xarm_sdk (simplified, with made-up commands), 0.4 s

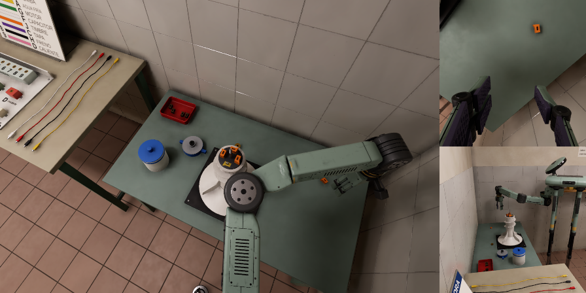R 766 147 257, 0 0 -100, 96 -29 0, 56. Base. Camera 296 159 1029, 25 40 -88, 82 -58 -3
arm.set_servo_cartesian([766.5, 147.0, 257.3, 179.9, 0.2, 73.3])
arm.set_gripper_position(397)
base.move(0.0, 0.0, 0.0)

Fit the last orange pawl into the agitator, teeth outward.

arm.set_servo_cartesian([777.1, 154.4, 233.9, 179.9, 0.3, 67.8])
